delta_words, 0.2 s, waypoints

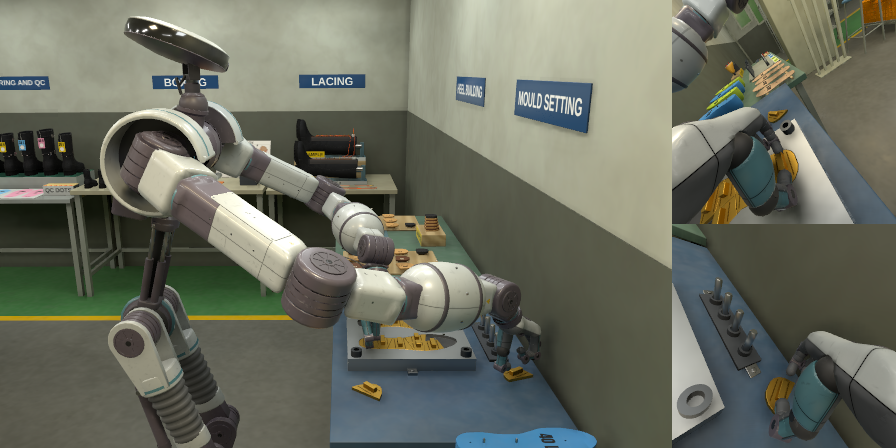R 436 702 1242, 0 100 0, 86 0 51, 26, tips 24 26 133, 25 91 135, 9 54 93. L 84 694 1357, 0 100 -3, 1 3 100, 17, tips 25 -33 133, 26 -83 135, 8 -56 78. Base. Camera 1547, 0 26 97, 100 1 0

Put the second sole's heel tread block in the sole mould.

R right 2 down 3 away 1 close 4t500504499i500496499m500500499 L down 1 tipaway 0 close 15t502484494i503516493m500501501 B500500500
